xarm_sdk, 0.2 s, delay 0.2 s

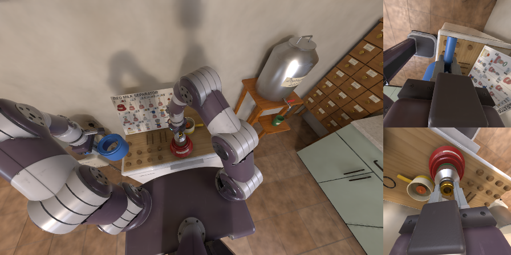R 402 -25 216, -1 0 -100, -61 80 0, 32. L 351 390 288, 0 0 -100, 100 1 0, 18. Base. Camera 11 -13 889, 52 -12 -84, -22 -98 0
right.set_servo_cartesian([402.4, -24.6, 215.7, 179.9, -0.4, -142.7])
right.set_gripper_position(287)
left.set_servo_cartesian([350.8, 389.8, 288.4, 179.7, -0.1, 90.3])
left.set_gripper_position(163)
base.move(0.0, 0.0, 0.0)

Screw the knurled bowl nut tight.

right.set_servo_cartesian([402.3, -24.3, 215.9, 180.0, -0.5, -142.7])
right.set_gripper_position(423)
left.set_servo_cartesian([350.7, 389.7, 288.9, 179.7, 0.0, 90.3])
left.set_gripper_position(0)
base.move(0.0, -0.1, 0.0)
